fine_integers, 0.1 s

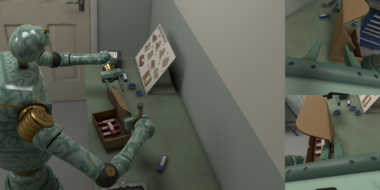R 505 -73 168, 2 90 -43, 100 -1 3, 8. L 522 146 161, 1 -91 -41, -100 0 -4, 58. Base. Camera 18 -1159 1245, 35 70 -62, 92 -40 8
50546,-7292,16839,-15305,-15465,-9953,814,52198,14599,16127,14975,-15366,10139,5796,0,0,0

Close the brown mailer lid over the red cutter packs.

50561,-7280,16922,-15331,-15415,-9992,820,50680,12431,15976,14787,-15512,10022,5824,18,7,0
